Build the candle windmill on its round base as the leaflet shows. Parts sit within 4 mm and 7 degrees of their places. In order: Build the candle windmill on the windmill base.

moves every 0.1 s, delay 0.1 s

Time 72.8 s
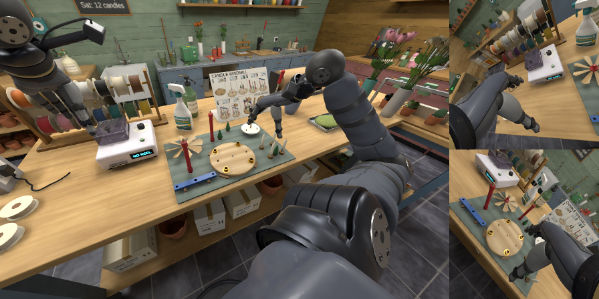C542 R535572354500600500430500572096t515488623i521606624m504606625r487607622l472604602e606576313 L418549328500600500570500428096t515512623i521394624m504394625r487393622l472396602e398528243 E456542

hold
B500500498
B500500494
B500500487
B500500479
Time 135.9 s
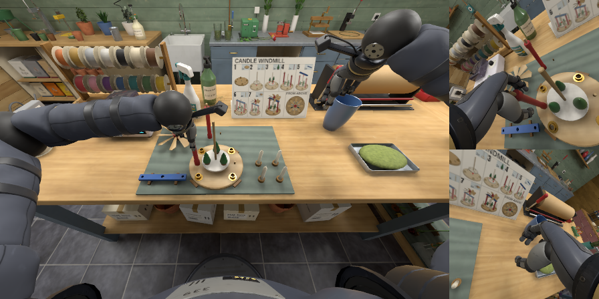C549 R585567358500600500545500589035t515522624i524572625m506572625r490541566l479539559e627542279 L474592338501600500526500403040t515481624i524425625m507426625r490460564l478460558e400551300 E497549

hold
Ll500501501
hold
L500494500
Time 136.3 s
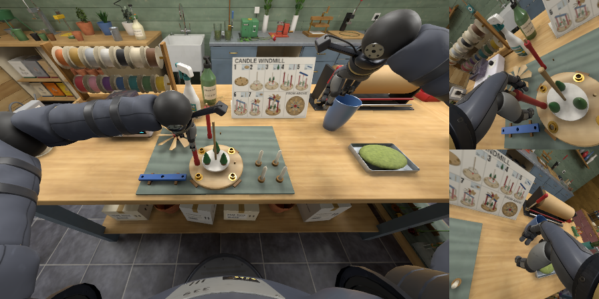C549 R585567358500600500545500589035t515522624i524572625m506572625r490541566l479539559e627542279 L474592338501600500526500403041t515481625i524425625m507425625r490460566l479460559e400551300 E497549

L500483500e501489500
L500470500e500480499
L500460499e503476499
L501461500500501500500e503471497
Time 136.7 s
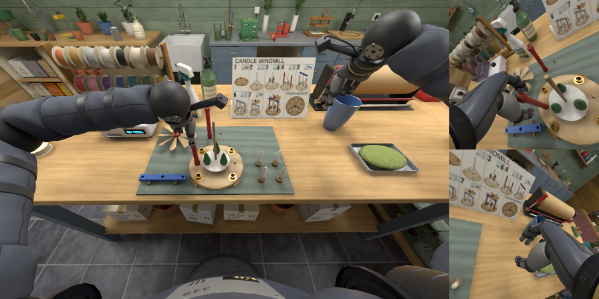C549 R585567358500600500545500589035t515522624i524572625m506572625r490541566l479539559e627542279 L474586338501600500526500403041t515481625i524425625m507425625r490460566l478461560e400546300 E497549

L501471503500502500500e502474496
L503482512500503500500e504485499
L508487525500506500500
L512492537500509500500
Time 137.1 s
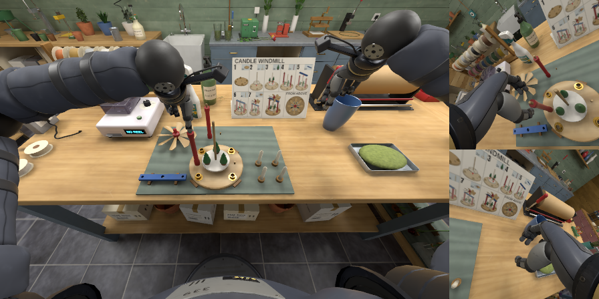C549 R585567358500600501545500589035t515522624i524572625m506572625r490541566l479539559e627542279 L474572340501600500523500403041t515481625i524425625m507425625r490460566l478461560e401536299 E497549

L514496545500511500500
L514501548500511501500
L512506549501511500500
L509511548501510500500
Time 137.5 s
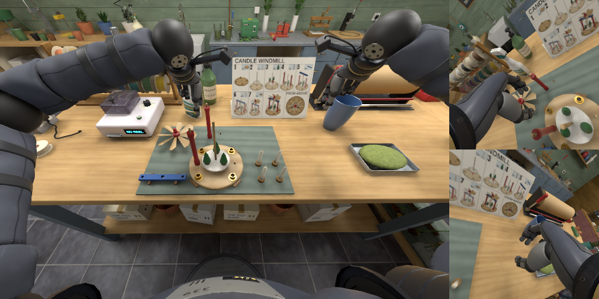C549 R585567358500600501545500589035t515522624i524572625m506572625r490541566l479539559e627542279 L480570358500600499508499400041t515481625i524425625m507425625r490460566l478461560e408537303 E497549

L506515547501509500500
L504515539502507500500
L502512525502506500500
L501508512501504500500
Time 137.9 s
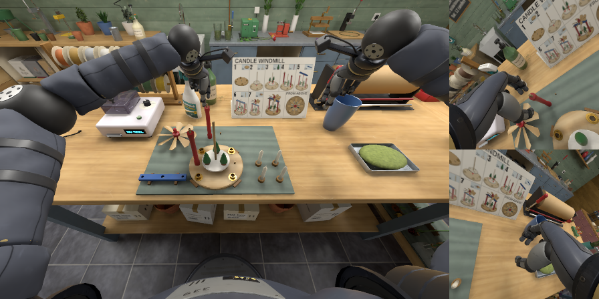C549 R585567358500600501545500589035t515522624i524572625m506572625r490541566l479539559e627542279 L483575378500600499495499400041t515481625i524425625m507425625r490460566l478461560e417542308 E497549

L500505504
L500502501501501500500
L500501500
hold
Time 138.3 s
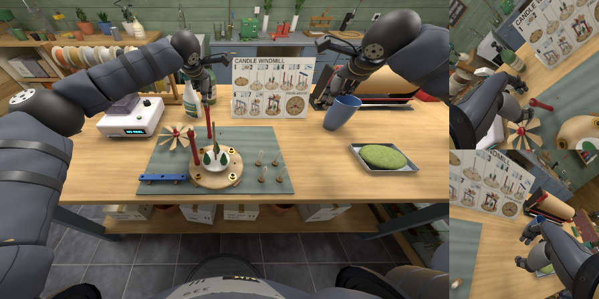C549 R585567358500600501545500589035t515522624i524572625m506572625r490541566l479539559e627542279 L484578382500600500491500400041t515481625i524425625m507425625r490460566l478461560e418544309 E497549

hold
hold
L500514499499500499500t500494500i500505500m499504501
L500528499
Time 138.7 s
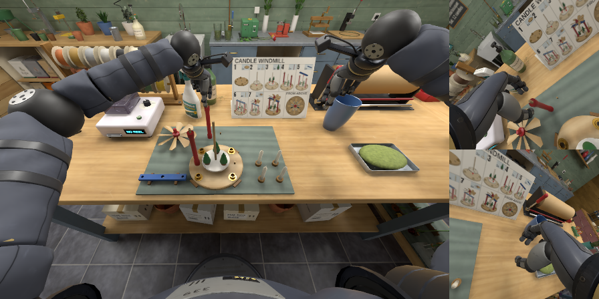C549 R585567358500600500545500589035t515522624i524572625m506572625r490541566l479539559e627542279 L484578382500600500491500400041t515481625i524425625m507425625r490460566l478461560e418544309 E497549

L499535499i500505500m500505500
L499535500t500495500i499505500m500506500
L500528500t500495500i500505500m500506500e499511500
L500518500t500495500i500505500m500505500
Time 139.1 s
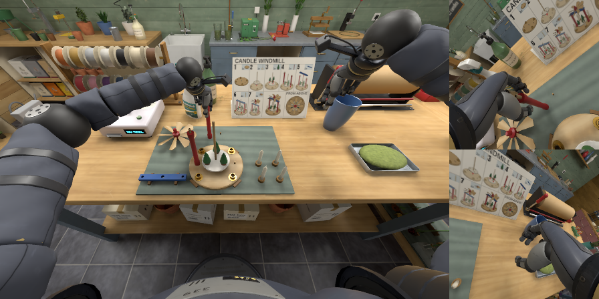C549 R585567358500600500545500589035t515522624i524572625m506572625r490541566l479539559e627542279 L484594381500600499490499400027t515474625i524432625m506432626r490460566l478461560e416552308 E497549

L500508499t500495500i500505500m500506500
Lt499495500i500505500m500506500
Lt499495500i500505500m500506500
Lt500495500i500505500m500506500
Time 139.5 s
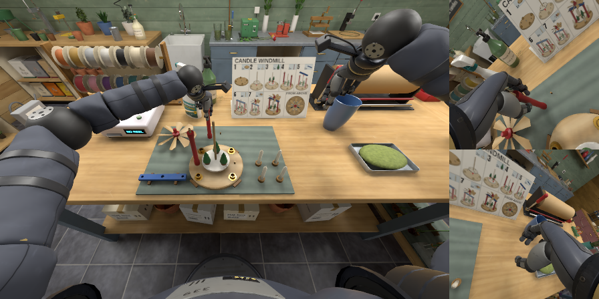C549 R585567358500600500545500589035t515522624i524572625m506572625r490541566l479539559e627542279 L484597381500600500491500400014t515468625i524439625m506439626r490460566l478461560e416553308 E497549

Lt500500499i500506500m500501500
Lt500497499i500502500m500502499
Lt500494498i499501499m500503498r500500499l501500499
L500499500r500500498l501499498
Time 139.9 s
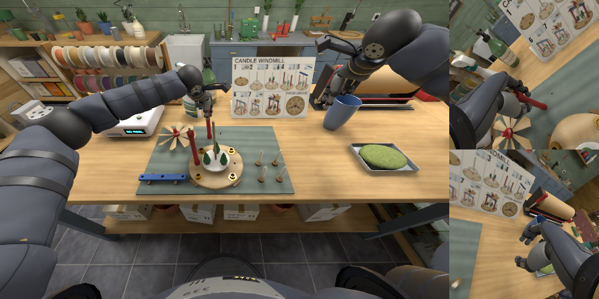C549 R585567358500600500545500589035t515522624i524572625m506572625r490541566l479539559e627542279 L484597381500600500491500400012t515469625i524442626m506441626r490460566l478461560e416553308 E497549

L500495500r500500497
L500491500l500500498
L500489500
L500490500
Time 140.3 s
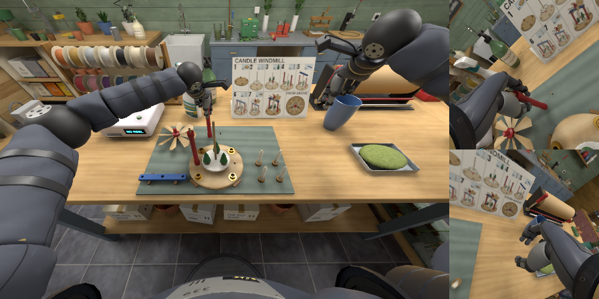C549 R585567358500600500545500589035t515522624i524572625m506572625r490541566l479539559e627542279 L484594381500600500491500400012t515468625i524441625m506441626r490460563l479461557e416552308 E497549

L500493500
hold
L500499500
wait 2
L504494493
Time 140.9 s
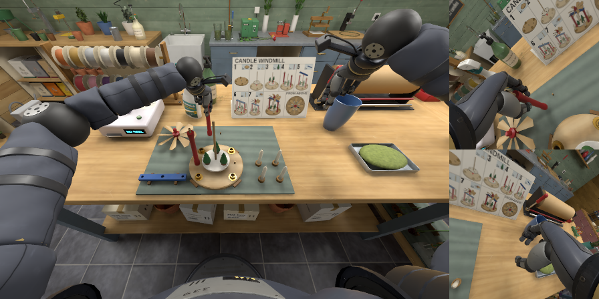C549 R585567358500600500545500589035t515522624i524572625m506572625r490541566l479539559e627542279 L484592381500600500491500400012t515468625i524441625m506441626r490460563l478461557e416551309 E497549

L510488485501500500500
L519485475
L527484466
L531484462e511486503
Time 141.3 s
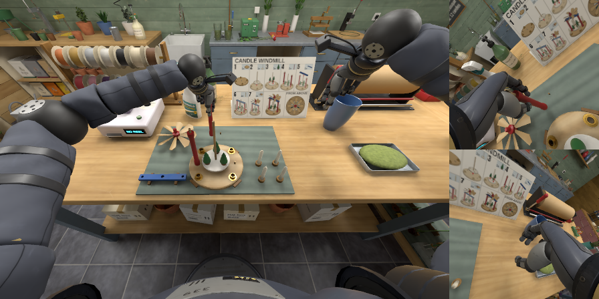C549 R585567358500600500545500589035t515522624i524572625m506572625r490541566l479539559e627542279 L488588375501600501491501400012t515468625i524441625m506441626r490460563l478461557e417549308 E497549

L532485461
L532488459500500501500
L530492458
L526500456
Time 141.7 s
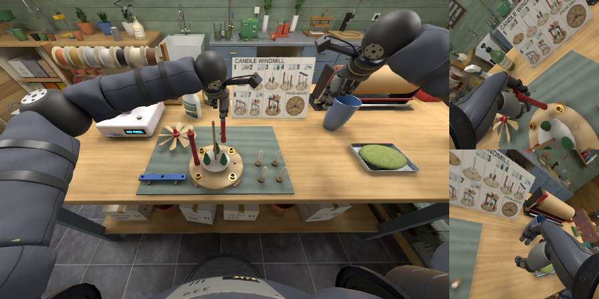C549 R585567358500600500545500589035t515522624i524572625m506572625r490541566l479539559e627542279 L502581358500600501491501400012t515468625i524441625m506441626r490460563l478461557e422544310 E497549

L521508456e514498503
L514512467e509499502
L507513481e506505502
L503512492500500500500e502505501
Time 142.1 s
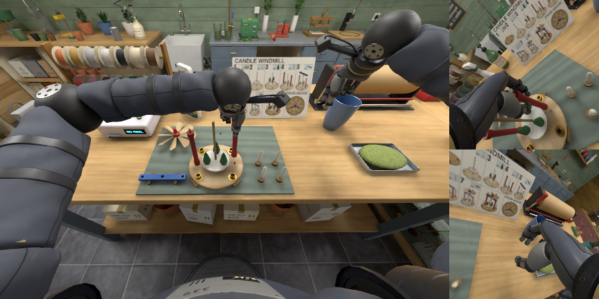C549 R585567358500600500545500589035t515522624i524572625m506572625r490541566l479539559e627542279 L511584340500600501491501400012t515468625i524441625m506441626r490460563l478461557e428543311 E497549

L500509498e501503500
L500505500e499502500
L500502500e500503501
Le499501500
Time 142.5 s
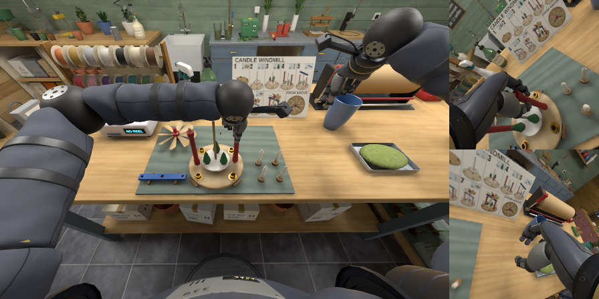C549 R585566358500600500545500589035t515522624i524572625m506572625r490541566l479539559e627542279 L512587338500600502491502400012t515468625i524441625m506441626r490460563l478461557e429544311 E497549

hold
hold
hold
hold
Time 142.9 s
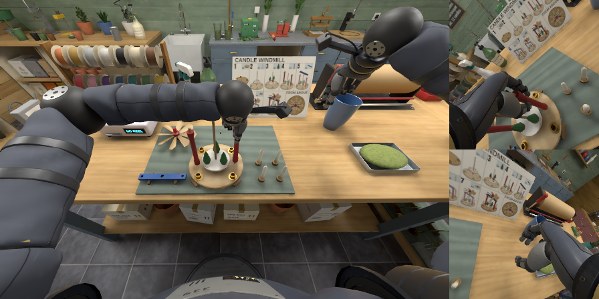C549 R585566358500600501545500589035t515522624i524572625m506572625r490541566l479539559e627542279 L512587338500600502491501400012t515468625i524441625m506441626r490460563l478461557e429544312 E497549

L499501500
L500503500
L500504500
L500504500
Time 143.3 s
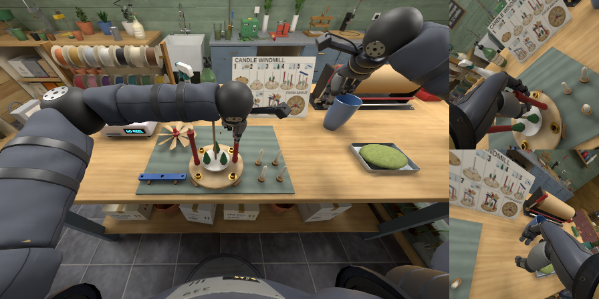C549 R585566358500600501545500589035t515522624i524572625m506572625r490541566l479539559e627542279 L512588338500600501491501400012t515468625i524441625m506441626r490460563l478461557e429545312 E497549

L500503500
L500502499
hold
hold
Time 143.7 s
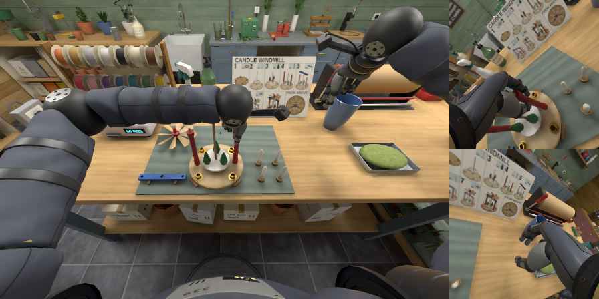C549 R585566358500600500545500589035t515522624i524572625m506572625r490541566l479539559e627542279 L512589338500600501491501400012t515468625i524441625m506441626r490460563l478461557e429546312 E497549

hold
L499504500
L499507500
L500506499
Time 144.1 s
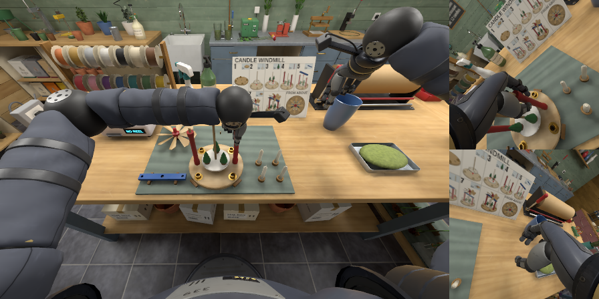C549 R585566358500600500545500589035t515522624i524572625m506572625r490541566l479539559e627542279 L512591338500600501491501400012t515468625i524441625m506441626r490460563l478461557e428546312 E497549

hold
hold
L500500500
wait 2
Lt500497499m500502499
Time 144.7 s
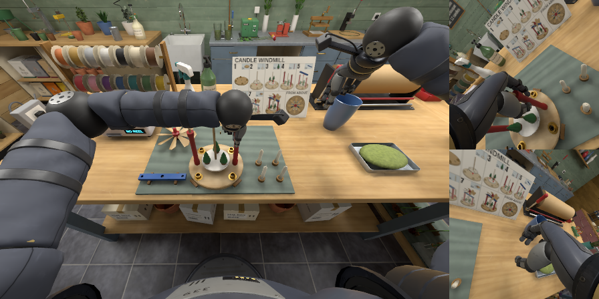C549 R585566358500600500545500589035t515522624i524572625m506572625r490541566l479539559e627542279 L512592338500600501491501400012t515468625i524441625m506441626r490460563l478461557e428547312 E497549

Lt500499500i500501500m500501500
Lt500501500i500499500m500499500
L500498500t500502500i500498500m500498500
L500487500t500503500i500496500m500496500
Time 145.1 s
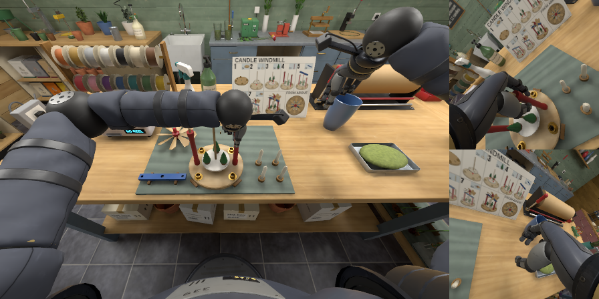C549 R585566358500600500545500589035t515522624i524572625m506572625r490541566l479539559e627542279 L512592338500600501491501400014t515469625i524440626m506440626r490460563l478461557e428547312 E497549

L500474500t500504500i500495500m500495500
L500463499t500511500i500488500m500488500r500500501l500500501
L499457499t500511500i500488500m500488500r500500502l500500502
L495465500
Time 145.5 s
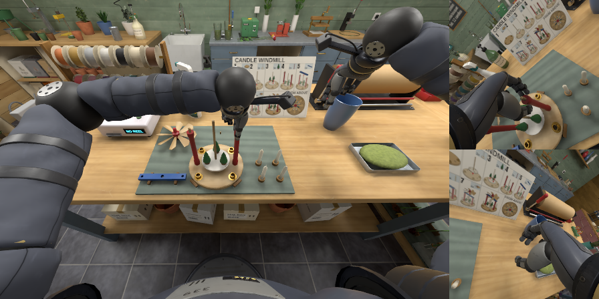C549 R585566358500600500545500589035t515522624i524572625m506572625r490541566l479539559e627542279 L512579338500600501491501400030t515476625i524431626m506431626r490460563l478461557e429542311 E497549

L488477500499499500500r500500502e491486496
L473481501l501500501e477490493
L459482501500499500500e465494489
L450486499500498500500e457499485
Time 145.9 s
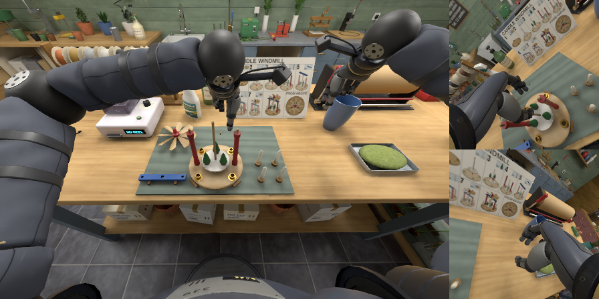C549 R585567358500600500545500589035t515522624i524572625m506572625r490541566l479539559e627542279 L504569338500600501492501400042t515482625i524425626m506425626r490460566l479461559e424537309 E497549

L447490498e454501481
L447498496500498500500
L447507495499498500500
L450517492499498500500
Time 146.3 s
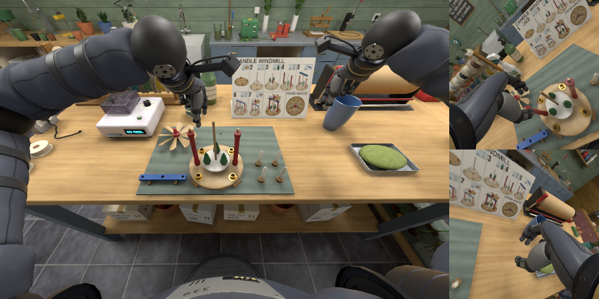C549 R585567358500600500545500589035t515522624i524572625m506572625r490541566l479539559e627542279 L481566337500600501495501400042t515482625i524425626m506425626r490460566l479461559e404537301 E497549

L453525490
L458532488500499501500
L463537486499498501500e466519467
L467540485e469518465
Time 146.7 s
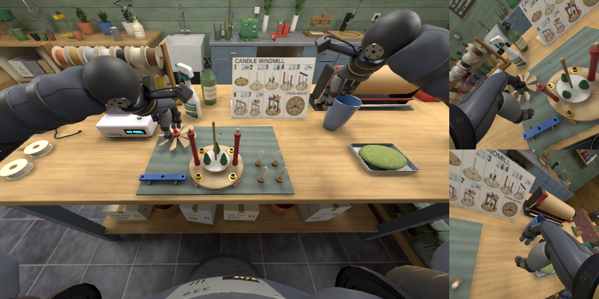C549 R585567358500600500545500589035t515522624i524572625m506572625r490541566l479539559e628542279 L461578333500600501497501400042t515482625i524425626m506425626r490460566l479461559e386547288 E497549

L471543485500499500500
L475545485500499500500
L478547486
L482550488500499500500
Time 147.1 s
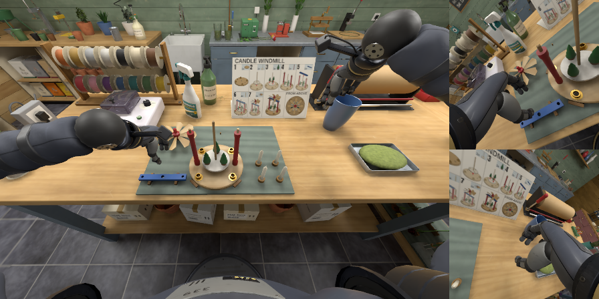C549 R585567358500600500545500589035t515522624i524572625m506572625r490541566l479539559e627542279 L449598326500600500499500400042t515482625i524425626m506425626r490460566l479461559e374555273 E497549

L486549490500498500500
L492538494
L497526498e499506496
L499515500
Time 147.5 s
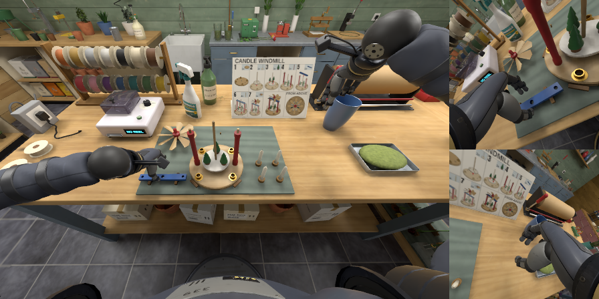C549 R585567358500600500545500589035t515522624i524572625m506572625r490541566l479539559e627542279 L443616322500600500500500400042t515482625i524425626m506425626r490460566l479461559e370563264 E497549

L500506500
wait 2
L500500500
hold
L500502500499499500500t500494500i500505500m500506500
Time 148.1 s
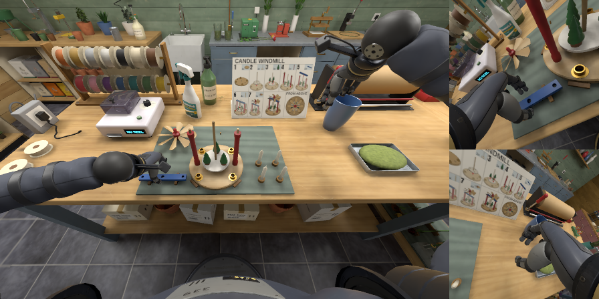C549 R585567358500600500545500589035t515522624i524572625m506572625r490541566l479539559e627542279 L443619323500600500500500400042t515482625i524425626m506425626r490460566l479461559e370563263 E497549

L500506499
L500509499t500494500i500506500m500506500
L500509500t500495500i500506500m500507499
L500508500t500495500i500506500m500506500
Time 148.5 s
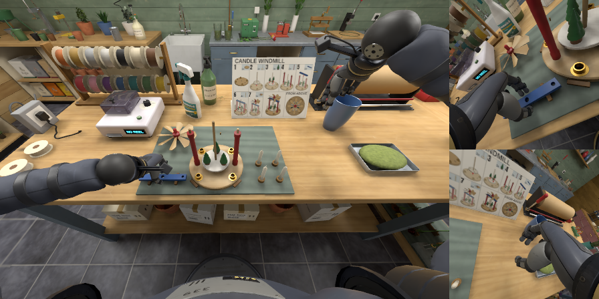C549 R585567358500600500545500589035t515522624i524572625m506572625r490541566l479539559e627542279 L443622322500600499501499400030t515476625i524431626m506431626r490460566l479461559e370564264 E497549

L500506500t500495500i500506500m500506500
L500504500t500495500i500506500m500506500
Lt500499500i500504500m500501500
Lt501494498i499503499m500503498
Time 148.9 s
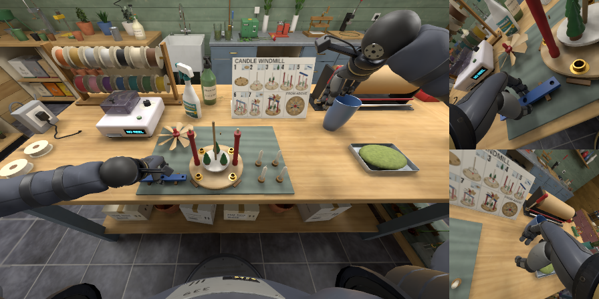C549 R585567358500600500545500589035t515522624i524572625m506572625r490541566l479539559e627542279 L443624322500600499501499400021t515473625i524437626m507437626r490460566l479461559e370566264 E497549

Lt501488496i499504498m500505497r500500497l500500498
L499498500t502483495i499506498m499507497
L499493500r500500497l501500497
L500488500t501485496i499508498m499507497r500500497l501499497
L500487500
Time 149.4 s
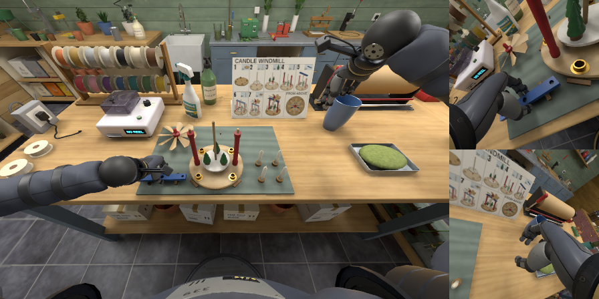C549 R585567358500600500545500589035t515522624i524572625m506572625r490541566l479539559e627542279 L443623322500600499501499400019t515471624i524437626m506437625r490460563l479461557e370565264 E497549

L500490500r500500497l500500498
L500494500r500500497l500500498
hold
Lr500499497l500499498
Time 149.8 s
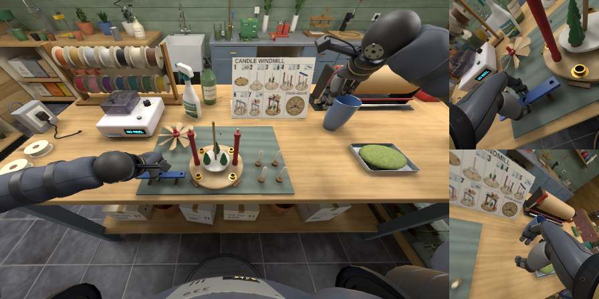C549 R585567358500600500545500589035t515522624i524572625m506572625r490541566l479539559e627542279 L443619322500600499501499400019t515471624i524437626m506437625r490460560l479460554e370564264 E497549

hold
hold
L501489500r500499499l500499499
L503476500
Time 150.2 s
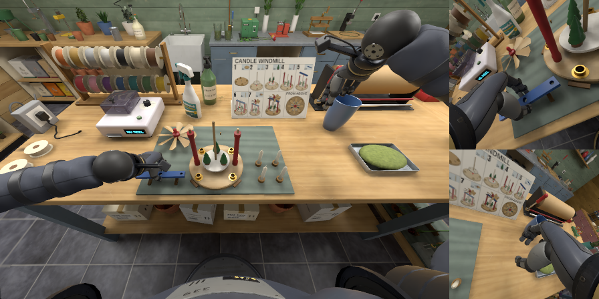C549 R585567358500600500545500589035t515522624i524572625m506572625r490541566l479539559e627542279 L443618322500600499501499400019t515471624i524437626m506437625r490459557l478459552e370564264 E497549

L507464501
L511457502r499499499l500499499e505482515
L517455503
L524456504500501500500
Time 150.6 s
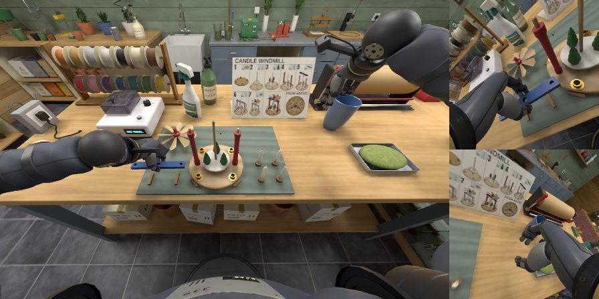C549 R585567358500600500545500589035t515522624i524572625m506572625r490541566l479539559e627542279 L447602323500600500501500400019t515471624i524437626m506437625r490458556l478458551e371558267 E497549

L529459505
L532461505
L534463505
L535464506501501499500
